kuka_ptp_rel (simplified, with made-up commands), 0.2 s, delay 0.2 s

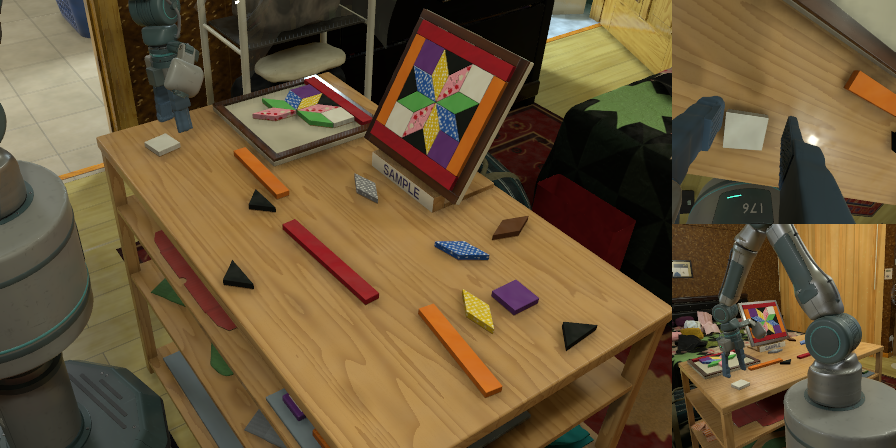R joints -3 24 124 -20 35 -154, 461 -27 60, -2 -20 -98, -11 -97 20, 64. Torso joints 79. Base. Camera -348 -1160 840, 60 52 -61, 66 -75 2

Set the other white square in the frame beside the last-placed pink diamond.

PTP_REL {A1 -0.45, A2 -0.31, A3 0.76, A4 -0.55, A5 -0.32, A6 0.37}
